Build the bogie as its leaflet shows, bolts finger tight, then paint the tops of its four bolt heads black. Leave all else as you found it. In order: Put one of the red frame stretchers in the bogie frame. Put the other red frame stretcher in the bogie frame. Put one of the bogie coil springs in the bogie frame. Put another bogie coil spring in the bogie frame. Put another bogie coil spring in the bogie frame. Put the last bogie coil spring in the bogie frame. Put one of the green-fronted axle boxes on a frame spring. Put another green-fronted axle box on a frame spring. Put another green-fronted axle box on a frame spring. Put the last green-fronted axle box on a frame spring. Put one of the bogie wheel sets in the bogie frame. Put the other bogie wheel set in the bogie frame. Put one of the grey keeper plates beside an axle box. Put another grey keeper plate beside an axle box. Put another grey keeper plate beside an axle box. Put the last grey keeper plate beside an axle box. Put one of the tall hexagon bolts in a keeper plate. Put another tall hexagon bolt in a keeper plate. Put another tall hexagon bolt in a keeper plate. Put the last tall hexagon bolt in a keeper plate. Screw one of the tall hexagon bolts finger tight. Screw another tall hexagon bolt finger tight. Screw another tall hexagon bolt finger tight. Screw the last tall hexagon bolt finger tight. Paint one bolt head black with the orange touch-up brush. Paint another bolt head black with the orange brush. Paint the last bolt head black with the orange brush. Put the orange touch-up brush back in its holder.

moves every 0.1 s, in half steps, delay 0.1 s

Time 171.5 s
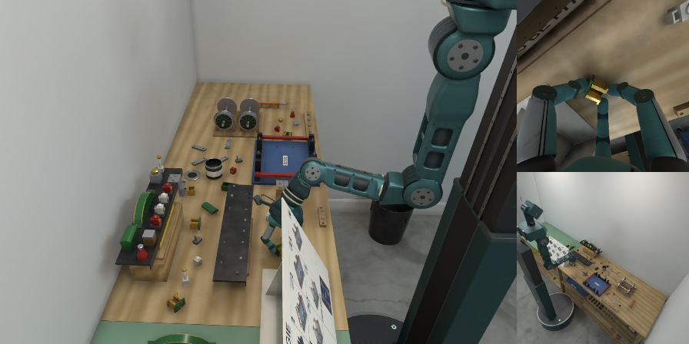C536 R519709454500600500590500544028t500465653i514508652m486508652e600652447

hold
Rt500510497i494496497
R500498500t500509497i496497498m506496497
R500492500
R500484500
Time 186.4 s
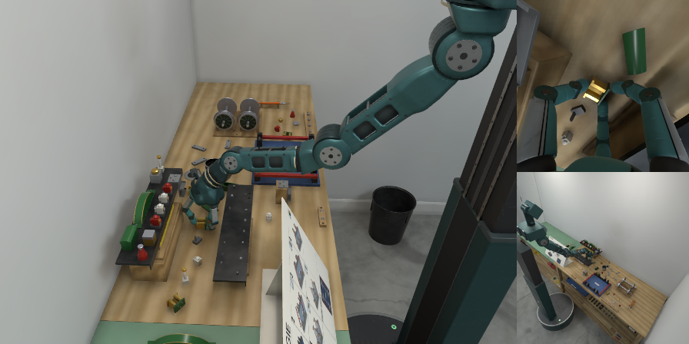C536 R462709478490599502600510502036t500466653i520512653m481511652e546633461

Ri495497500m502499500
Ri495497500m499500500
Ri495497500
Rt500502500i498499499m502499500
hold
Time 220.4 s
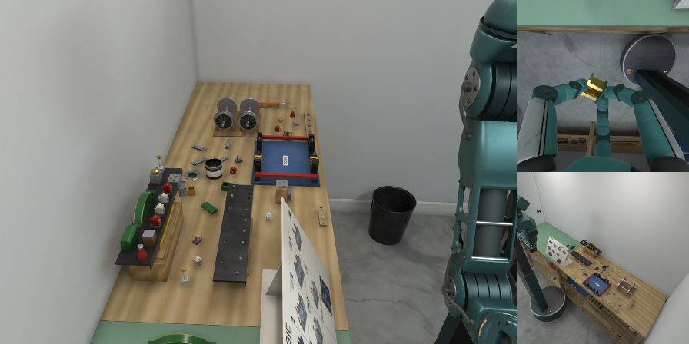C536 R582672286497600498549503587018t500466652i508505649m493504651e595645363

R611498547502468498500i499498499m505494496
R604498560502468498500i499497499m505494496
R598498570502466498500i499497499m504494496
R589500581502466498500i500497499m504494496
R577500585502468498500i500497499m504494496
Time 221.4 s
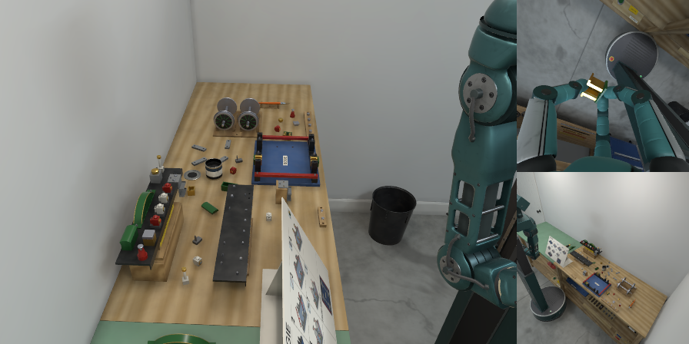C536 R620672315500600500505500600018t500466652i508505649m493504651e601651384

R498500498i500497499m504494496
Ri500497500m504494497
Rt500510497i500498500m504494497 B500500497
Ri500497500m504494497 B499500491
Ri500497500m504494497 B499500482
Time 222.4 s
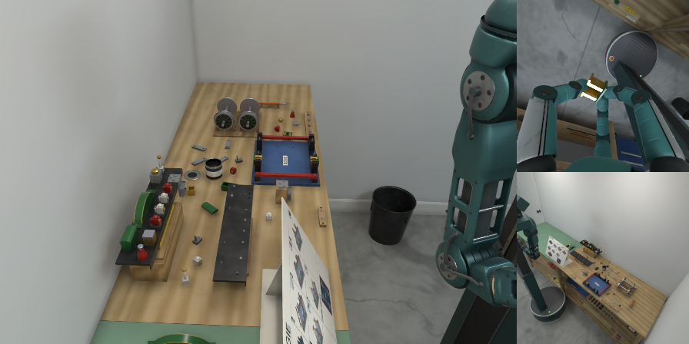C536 R612672315500600500516500599018t500466652i508505649m493504651e601651385

Ri500497499m504494496 B496500443
R498500500i500497499m504494497 B496500437
Ri500497499m504494497 B495500432
Ri500497499m504494497 B495500428
Ri500497500m504494497 B494500424
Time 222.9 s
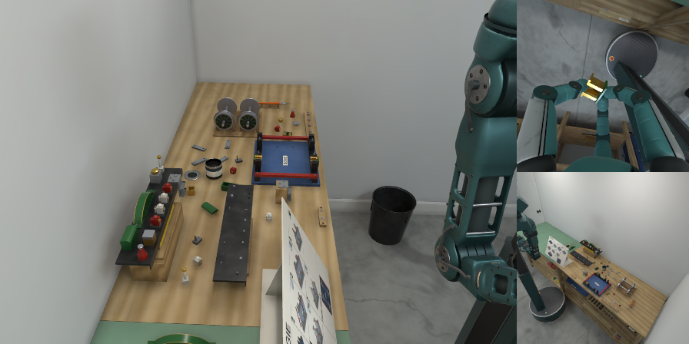C536 R598672317500600500535500594018t500466652i508505650m493504651e601651388

Ri500497500m504494497 B494500420
Ri500497499m504494497 B494500416
Ri500497499m504494497 B494501414
Ri500497499m504494497 B494501411
Ri500497499m504494497 B493501410
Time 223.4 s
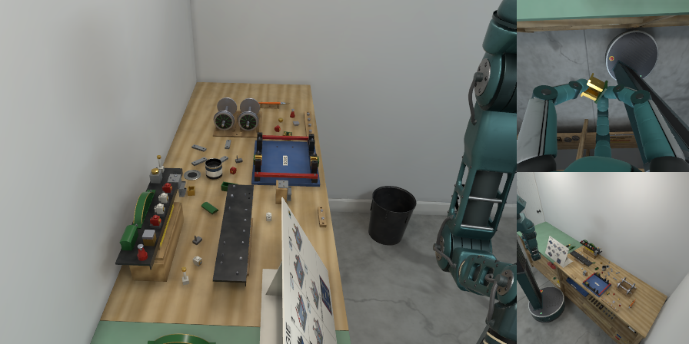C536 R580672324500600500560500580018t500466652i508505650m493504651e602651392

Ri500497500m504494497 B494501410
Ri500497500m504494497 B493501410
R500498500i500497499m504494497 B493501409
Ri500497499m504494497 B493501410
Ri500497499m504494497 B494501412
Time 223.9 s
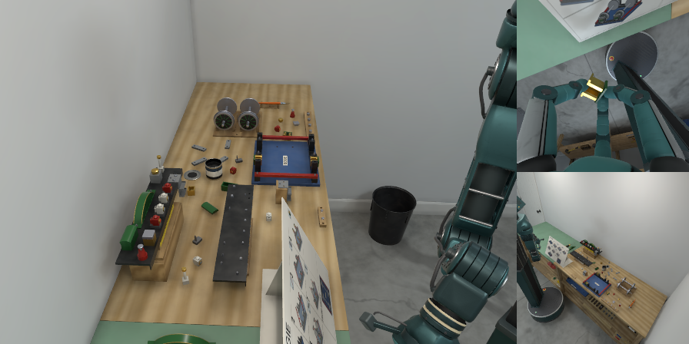C536 R562672339500600500582500557018t500466652i508505650m493504651e605651396

Ri500497499m504494497 B494501415
Ri500497499m504494497 B494501418
Ri500497500m504494497 B495501421
Ri501497500m504494497 B495501424
Ri500497499m504494496 B495501429
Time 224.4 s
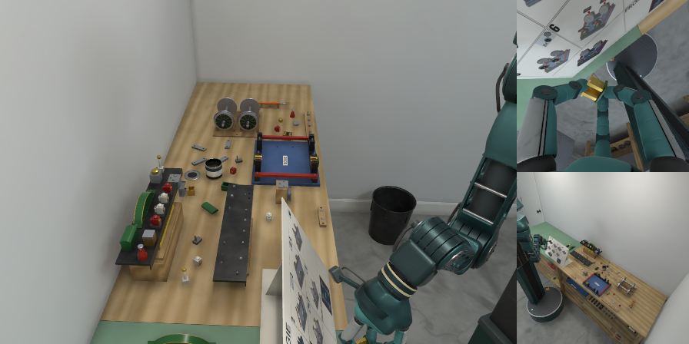C536 R550672357500600500595500530018t500466652i508505650m493504651e608651399

Ri500497499m504494497 B495501434
Ri500497499m504494497 B496501439
Ri501497499m503494497 B496500445
Ri501497500m504493497 B497500450
Ri501497500m504493497 B497500456
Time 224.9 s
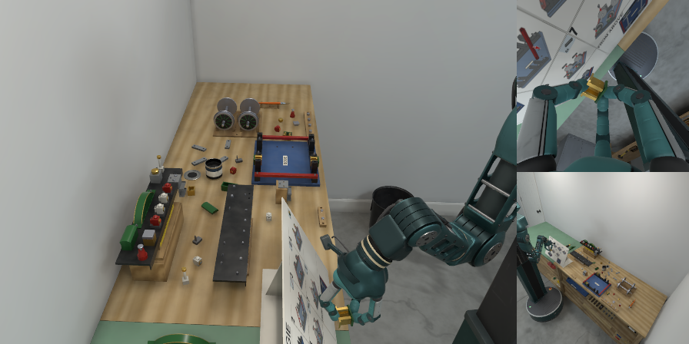C536 R546672372500600500600500508018t500466652i508505650m493504651e612651400

Ri500497500m503494497 B498500462
R502500498i500497499m503494497 B498500470
Ri500497499m503494497 B498500477
Ri501497499m503493497 B499500484
R500498500i501497500m503493497 B499500491
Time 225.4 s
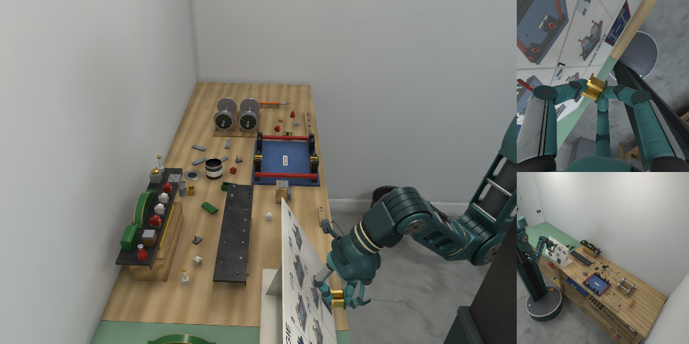C536 R545672381500600500600500495018t500466652i508505650m493504651e614651400

Ri501497500m503493497
Ri501497500m503493497
Ri500497499m503493497
Ri500497499m503493497
Ri501497499m503493497
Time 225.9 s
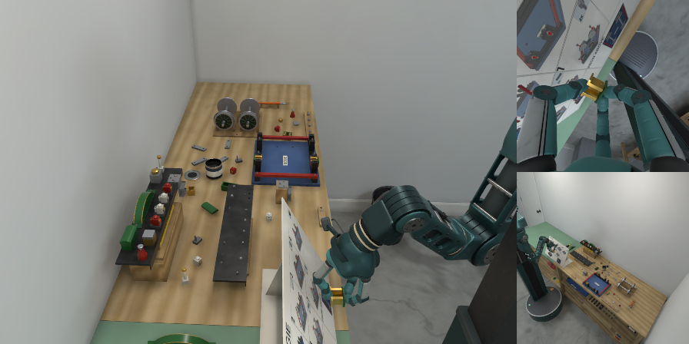C536 R545672382500600500600500494018t500466652i509505650m493504651e614651400

Ri501497500m503493497
Ri501497500m503493497
Ri501497500m503493497
Ri501497500m503493497
Ri501497500m503493497
Ri501497499m503493497
Ri501497499m503493497 B503500500
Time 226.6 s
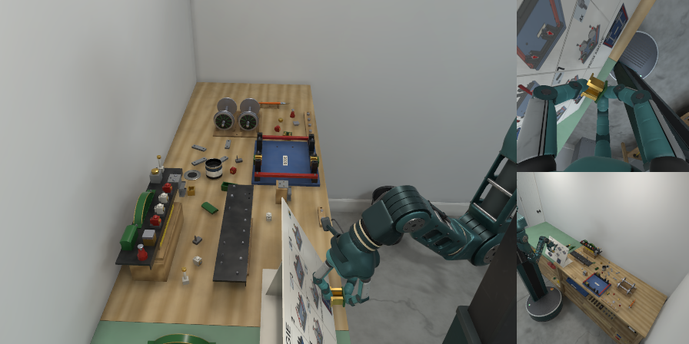C536 R545672382500600500600500494018t500466652i509505650m493504651e614651400

Ri501497500m503493497 B508500500
Ri501497500m503493497 B515500500
Ri501497500m503493497 B521500500
Ri501497500m503493497 B527500500
Ri501497500m503493497 B533500499
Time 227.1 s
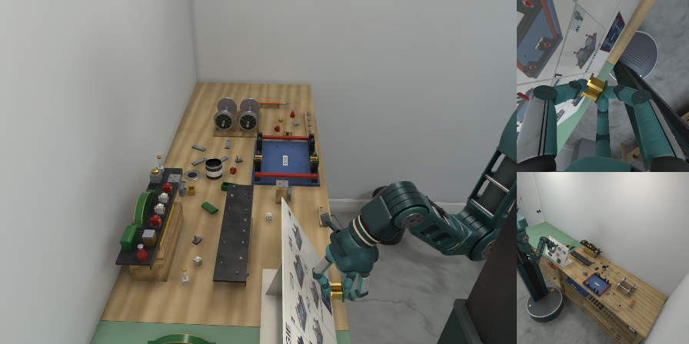C536 R545672388500600500600500494018t500467652i509505650m493504651e614651408

Ri501497500m503493497 B539500499
Ri501497499m503493497 B544500500
Ri501496499m503493497 B549500500
Ri501497499m503493497 B554500500
Ri501497500m503493497 B559500501
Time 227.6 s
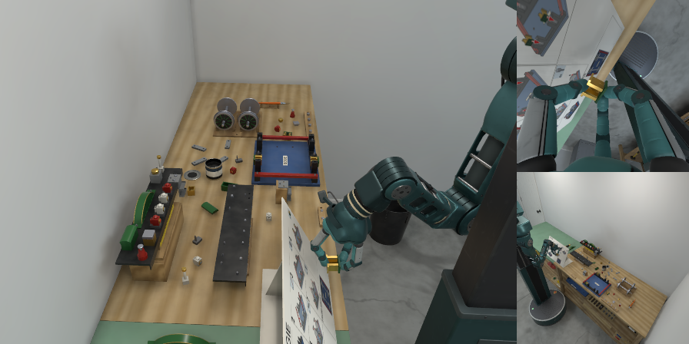C536 R546672410500600500600500494018t500467652i509505649m493504651e615651431

Ri501497500m503493497 B563500501
Ri501497500m503493497 B566500501
Ri501496500m503493497 B569500501
Ri501496500m503493497 B572500502
Ri501496500m503493497 B575500502
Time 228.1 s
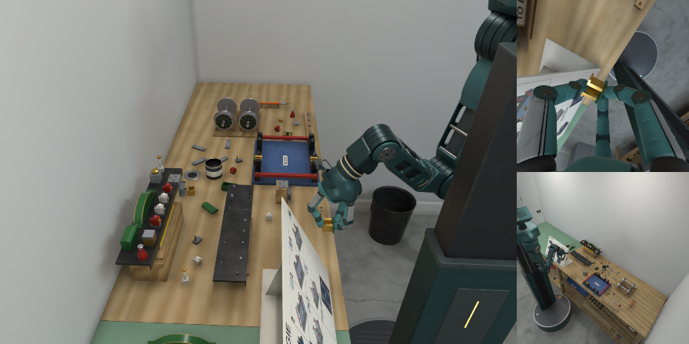C536 R548672439500600500600500494018t500467652i509505650m493504651e617651458

Ri501496499m503493497 B576500501
Ri501496499m503493497 B578500501
Ri501496499m503493497 B578500501
Ri501497500m503493497 B579500502
Ri501497500m503493497 B579500502
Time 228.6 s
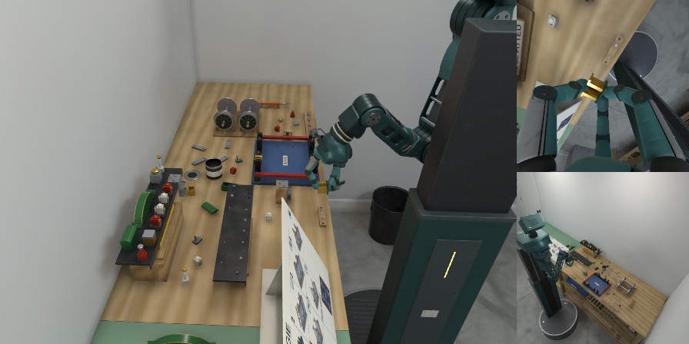C536 R550672478500600500600500495018t500467652i509505649m493504651e619651497

Ri501496500m503493497 B578500502
Ri501496500m503493497 B576500501
Ri501496500m503493497 B575500501
Ri501496499m503493497 B573500501
Ri501496499m503493497 B570500501
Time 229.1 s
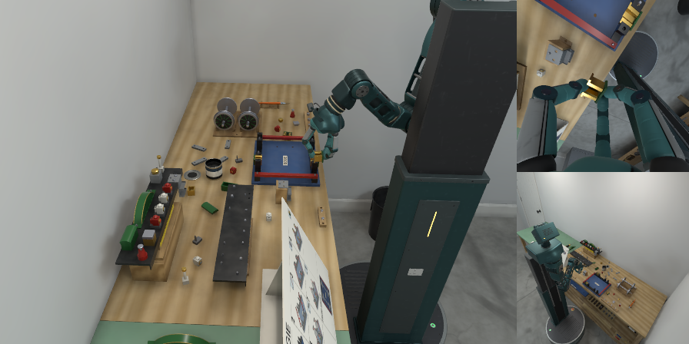C536 R552672517500600500600500495018t500467652i509505650m493504651e621651536

Ri501496499m503493497 B567500501
Ri501496500m503493497 B563500501
Ri501496500m503493497 B559500501
Ri501496500m503493497 B555500501
Ri501496499m503493497 B551500501
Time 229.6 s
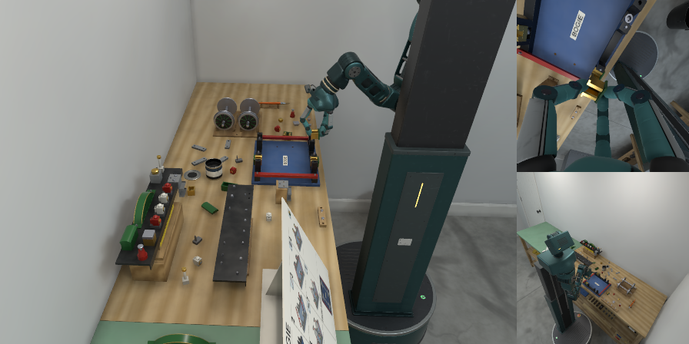C536 R554672551500600500600500495018t500467652i509505650m493504651e623651570

Ri501496499m503493497 B546500501
Ri501496499m503493497 B540500501
Ri501496500m503493497 B534500501
Ri501496500m503493497 B528500501
Ri501496500m503493497 B522500500
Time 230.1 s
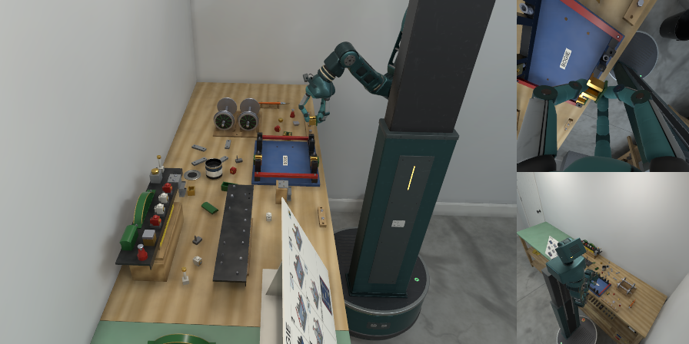C536 R555672573500600500600500496018t500467652i509505650m493504651e624651592

Ri501496499m503493497 B516500500
Ri501496499m503493497 B510500500
Ri501496499m503493497
Ri501496500m503493497
Ri501496500m503493497
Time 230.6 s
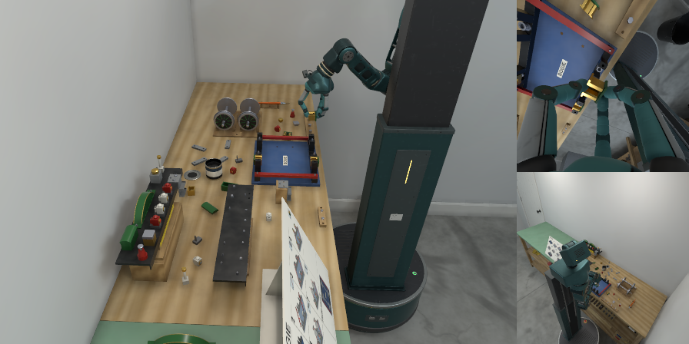C536 R555672581500600500600500496018t500467652i509505650m493504651e624651600

Ri501496500m503493497
Ri501496499m503494497
Ri501496499m503494497
Ri501496499m503494497
Ri501496499m503493497
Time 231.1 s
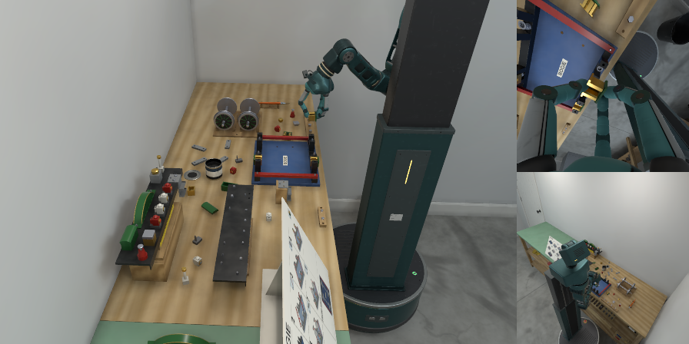C536 R555672580500600500600500496018t500467652i509505650m493504651e624651600

Ri501496500m503493497
Ri501496500m503493497
Ri501496500m503494497
Ri501496499m503494497 E508500
Ri501496499m503494497 E527500
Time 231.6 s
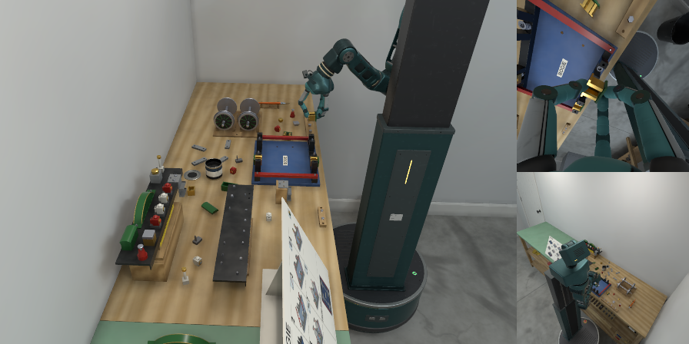C536 R555672580500600500600500496018t500467652i509505650m493504651e624651600

Ri501496499m503493497 E556500
Ri501496500m503493497 E589500
Ri501496500m503494497 E619500
Ri501496500m503494497 E643500
Ri501496499m503494497 E659500
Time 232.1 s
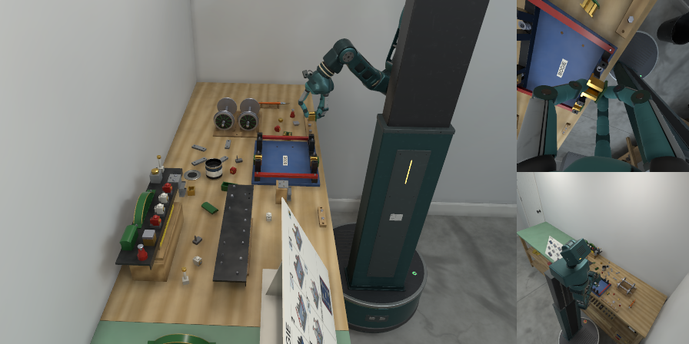C536 R555672580500600500600500496018t500467652i509505650m493504651e624651600

Ri501496499m503494497 E666500
Ri501496499m503494497 E664500
Ri501496499m503494497 E652500
Ri501496500m503494497 E632500
Ri501496500m503494497 E604500
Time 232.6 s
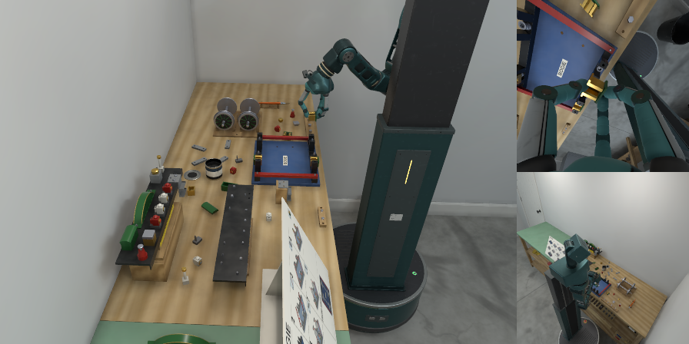C536 R555672580500600500600500496018t500467652i509505649m493504651e624651600

Ri501496500m503494497 E571500
Ri501496499m503494497
Ri501496499m503494497
Ri501496499m503494497
Ri501496500m503494497
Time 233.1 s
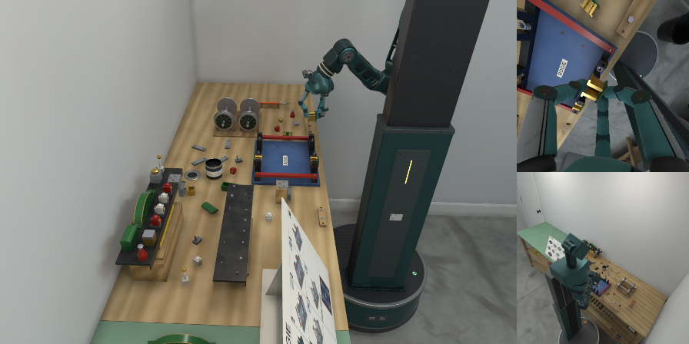C536 R555672580500600500600500496018t500467652i509505649m493504651e624651600

Ri501496500m503494497
Ri501496500m503494498
Ri501496499m503494497
R502514500496500500500i501496499m503494497
R504542500488500501500i501496499m503493497
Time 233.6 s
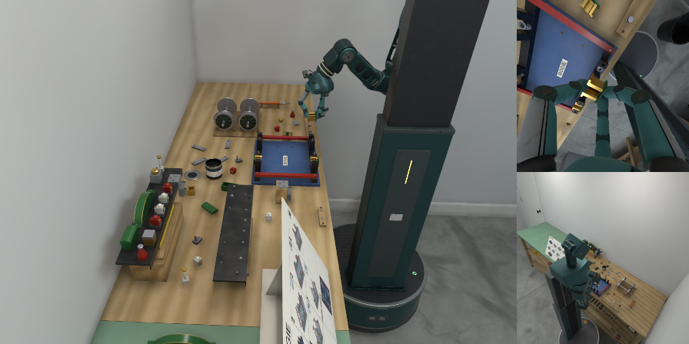C536 R555672580500600500600500496018t500467652i509505650m493504651e625651600

R506566501482502502500i501496500m503494497
R506572503480502502500i501496500m503494497
R504556502484502502500i501496499m503494497
R502528500i501496499m503494497
Ri501496499m503494497
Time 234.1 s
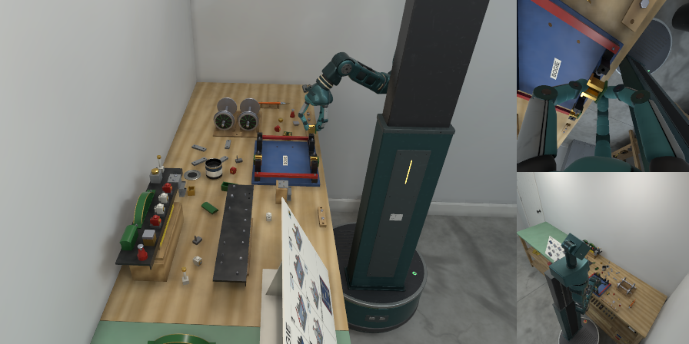C536 R556686580499599487600500495018t500467652i509505650m493504651e634652604

Ri501496500m503494497
Ri501496500m503494497
R502502500502500504500i501496500m503494498
R504508500507502509500i501496499m503494497
R506514497511502513500i501496499m503494497
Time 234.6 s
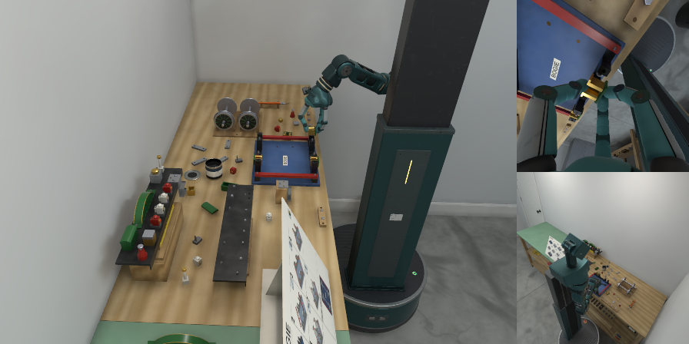C536 R556688580498599487600502494018t500467652i509505650m492504651e636652604

R506516497514502515500i501496499m503494497
R506514497511502511500i501496500m503494497
R502506498507502505500i501496500m503494497
Ri501496500m503494497
Ri501496499m503494497
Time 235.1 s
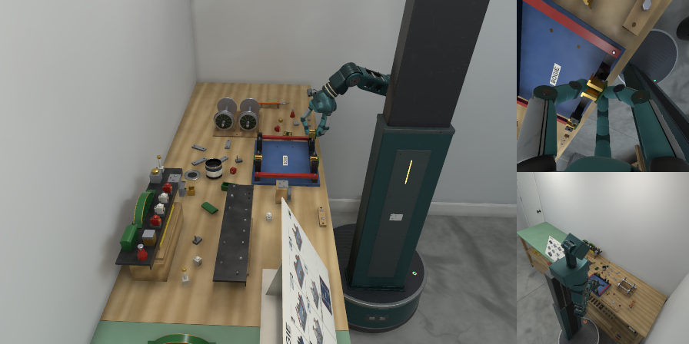C536 R557691579489599496599511493018t500467652i509505650m493504651e639652606

Ri501496499m503494497
R502500502i501496499m503494497
R502500502500502498500i501496500m503494498
R502506502500502496500i501496500m503494498
R500512500i501496500m503494497
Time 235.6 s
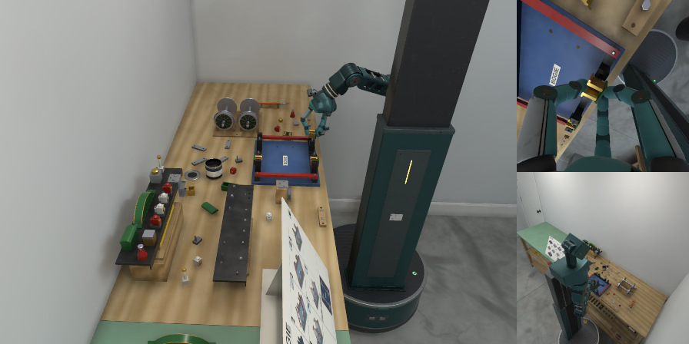C536 R557691580490599496599510492018t500467652i509505650m492504651e639652606

R500518500i501496499m503493497
R500520500t500509498i496498498m507496496
R500524502t500507498i499499499m505497497
R500530504i498499499m506497497
R499530506t500509498i497498499m507496497
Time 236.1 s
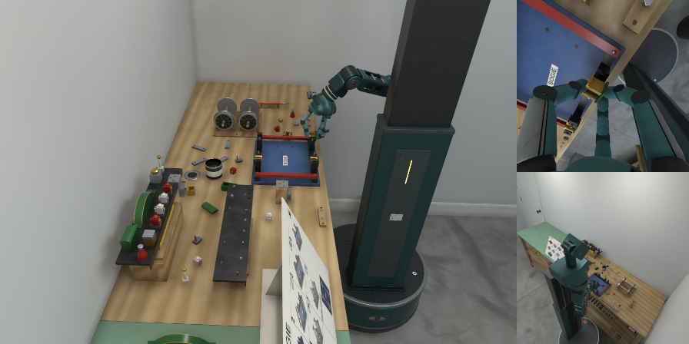C536 R557694579489599496599510493018t500466652i508505649m492504651e640652606

R499526508
R499520506t500513497i496498498m507496496
hold
R500508502
hold
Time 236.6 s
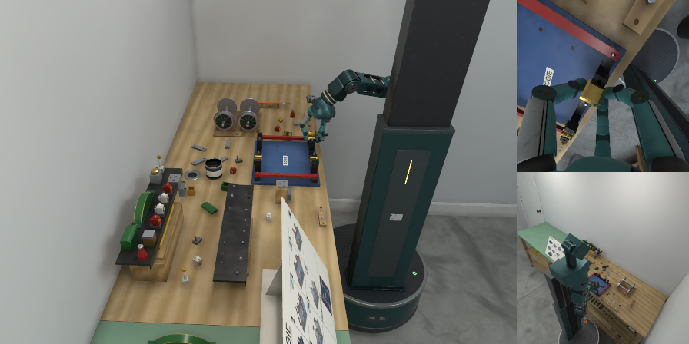C536 R557697579490599496599510492018t500464653i507504649m493504651e640652606

hold
R500496502
R500486502
R498478502
R498472502
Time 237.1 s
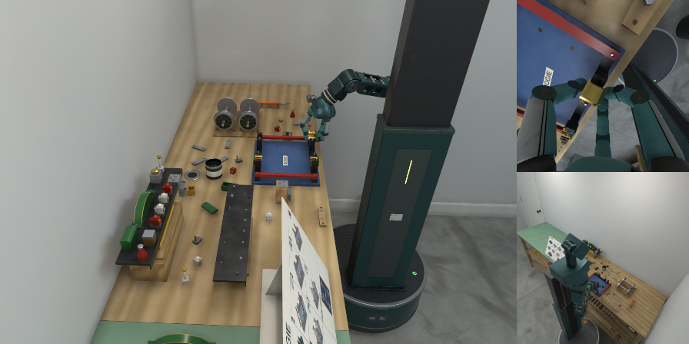C536 R557696580491599496599509492019t500464653i507504649m493504651e640652606

R500472500
R500474500
R500484500
R500492500i498499499m507495496
hold
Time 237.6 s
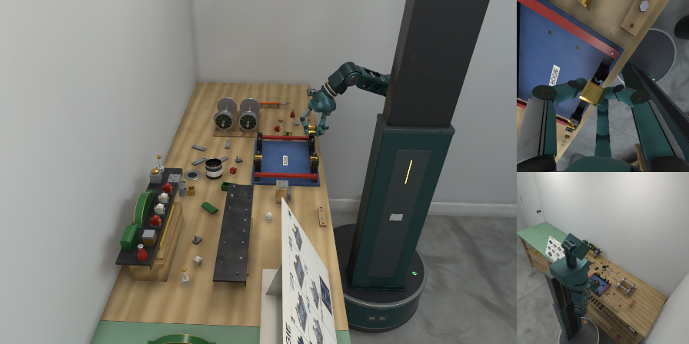C536 R557690580491599496599509492019t500464653i507504649m493504651e638652605

hold
R499488494494500501500
R498478484484498502500
R498482462458498502500
R500498440436496503500
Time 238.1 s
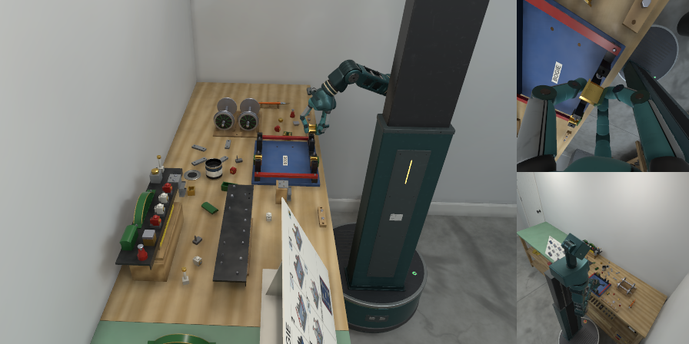C536 R557687577490599488599509492019t500464653i508504649m493504651e639652606

R499522434430496503500
R500544442438498505500
R500554466462502502500
R500550486484502502500
R500542498
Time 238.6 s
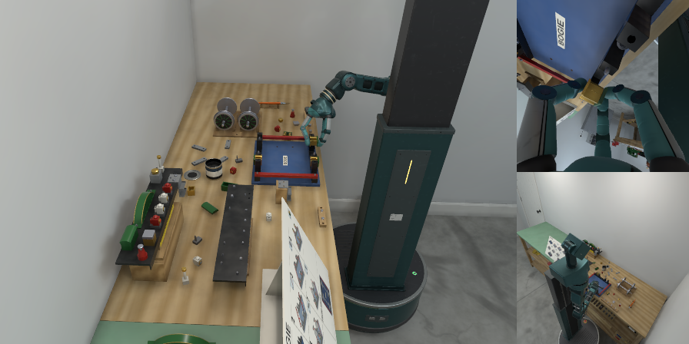C536 R556694563489583445599507490019t500464653i508504649m493504651e645652606

R500536500
R500530502
R502526500
R502520500
R500514500
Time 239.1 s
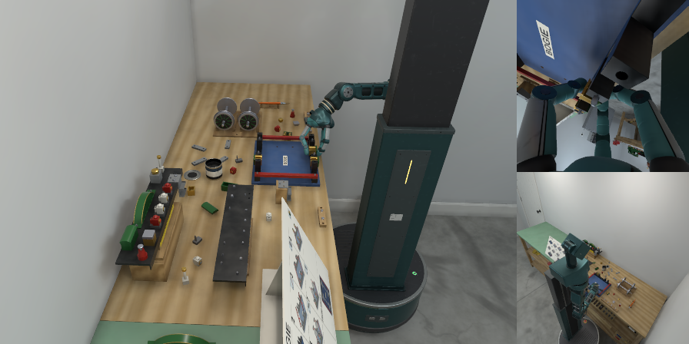C536 R556703563488582444599507490019t500464653i508504649m493504651e645652606

R500508500
hold
hold
hold
Rt500506499i499499500m504497498
Rt500499500i499500500m501500500
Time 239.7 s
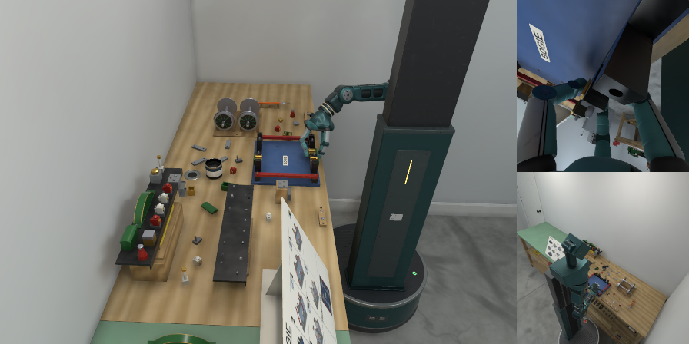C536 R556705563488582444599507490019t500464653i508504649m493504651e645652606

Ri501500500m499501500
Rt500499500i502501500m498501500
Rt500499500m498501500
Rt500498500i503502500m497502500
Rt500492499i513508501m488507500
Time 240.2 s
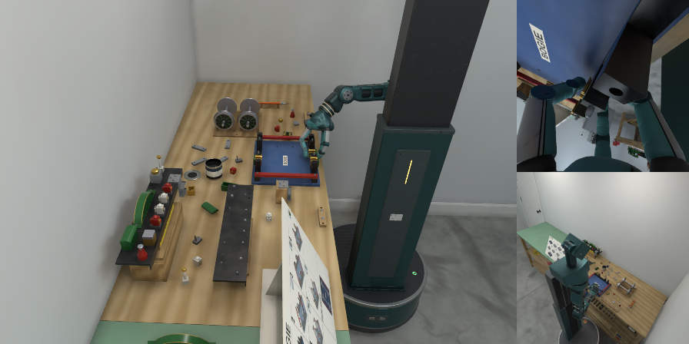C536 R556705563488582444599507490024t500461653i510506650m491505651e645652606

Rt500488499i522513502m478513501
Rt500491499i522512502m477513501
Rt500497500
Rt500502500i507504501
Rt500504500
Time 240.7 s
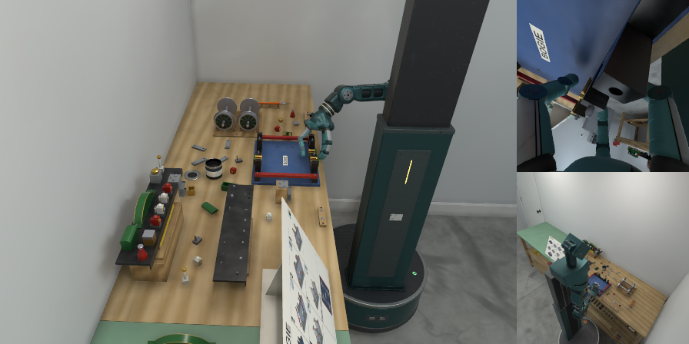C536 R556705563488582444599507490067t500450653i533519652m467519652e645652606

Rt500505500
Rt500505500
Rt500504500
Rt500504500
R500496500
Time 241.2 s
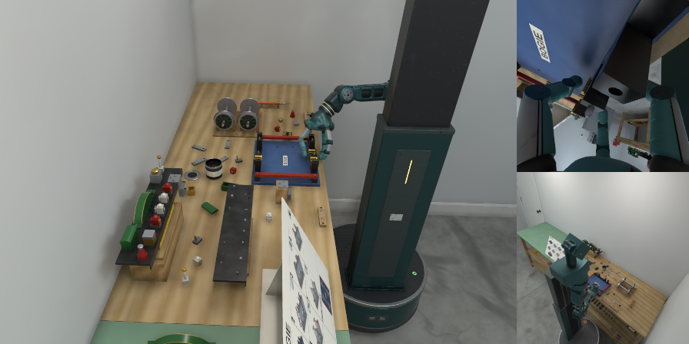C536 R556705563488582444599507490066t500456653i535520653m465520652e645652606

R500488500
R500474500
R500460500
R500456500508500497500
R500464498524498495500
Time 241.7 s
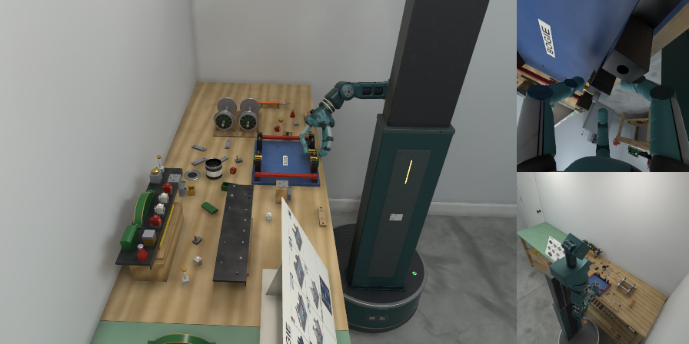C536 R556699563488582445599507490064t500459653i535520653m465520652e645652607

R496470496537498492500
R496474496543498491500
R496474498543498491500
R498476498541498492500
R498476498541498492500
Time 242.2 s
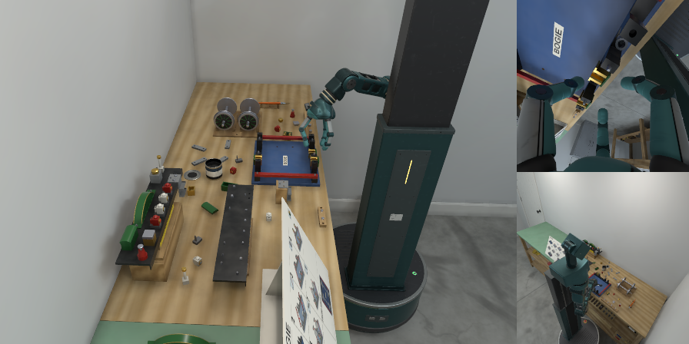C536 R556692563495596474600504493064t500459653i535520653m465520652e634652603

R498476498541498492500
R500480498534498494500
R500490498518498496500
hold
hold
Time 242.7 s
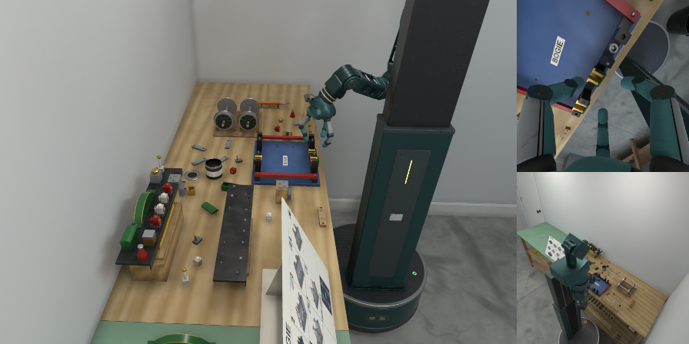C536 R556688564500600500600500495064t500459653i535520653m465520652e626651597

hold
hold
hold
R500502500
R500502500
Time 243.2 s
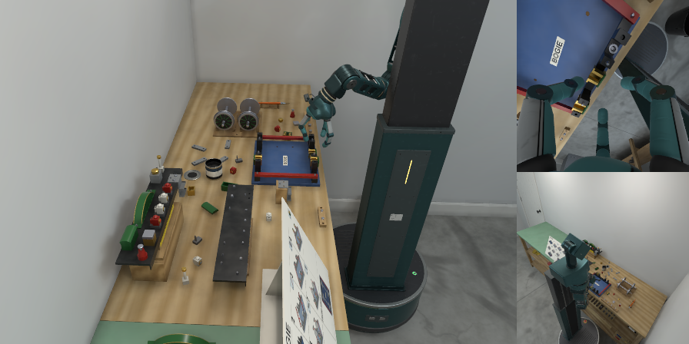C536 R556688564500600500600500495064t500459653i535520653m465520652e626651597

R500502500
hold
hold
R498480504500506500500
R497462512500516500500
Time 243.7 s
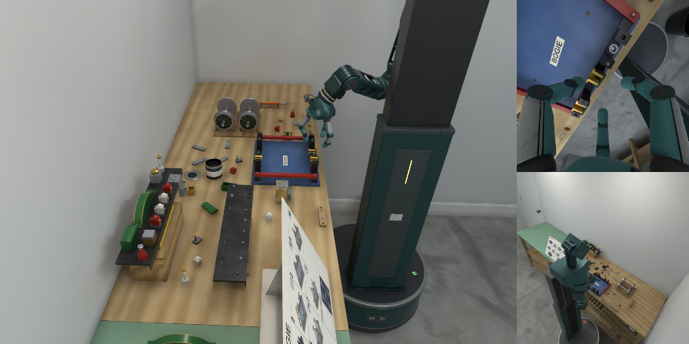C536 R556687564500600500600500494064t500459653i535520653m465520652e626651597

R489458533500540500500
R486470556500566500500
R481482566500580500500
R481494568502584500500
R481498568502584500500
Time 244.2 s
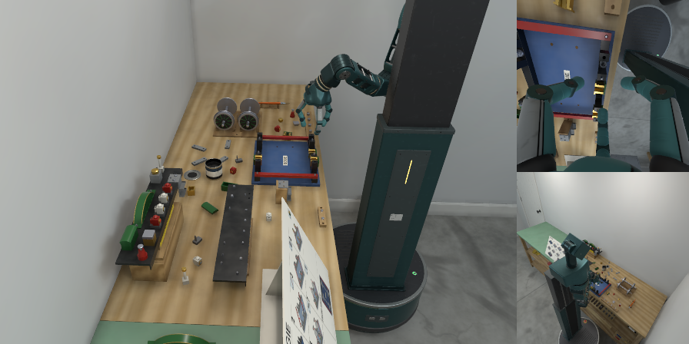C536 R552680577500600499582500443064t500459653i535520653m465520652e620650596

R483500566502582500500
R486500554502566500500
R492500537502546500500
R496500521500524500500
hold
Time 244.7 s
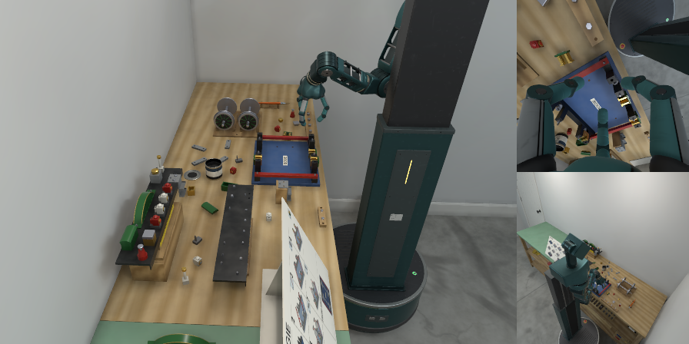C536 R549680589500600500545500411064t500459653i535520653m465520652e614649596

hold
hold
hold
B499500500
B491500500
B476500500
